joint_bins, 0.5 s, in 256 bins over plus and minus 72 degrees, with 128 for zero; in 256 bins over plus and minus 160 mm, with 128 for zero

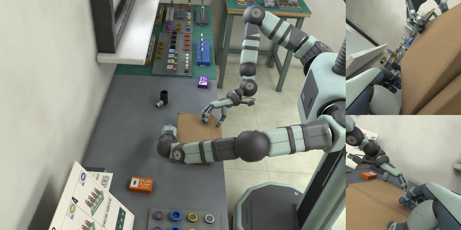R joints 116 23 39 131 -5 54 -22, 450 18 96, 20 57 -79, 95 9 30, 40, tips 11 16 104, 18 66 105, 3 71 105, -10 75 102. L joints 94 27 42 58 -21 -50 -83, 598 94 44, 1 -37 -93, -14 92 -37, 65, tips 13 0 104, 18 -78 105, 3 -78 105, -11 -78 102. Torso joints 656. Base. Camera 488 959 936, 10 -75 -66, -99 -15 3

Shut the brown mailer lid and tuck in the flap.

136 116 128 124 151 117 160 138 127 122 129 128 132 128 128 126 128 128 122 129 128 128 128 127 128 127 128 205 128 128 128 128 128 128 128 128 128 128 128 128 127 128 128 128
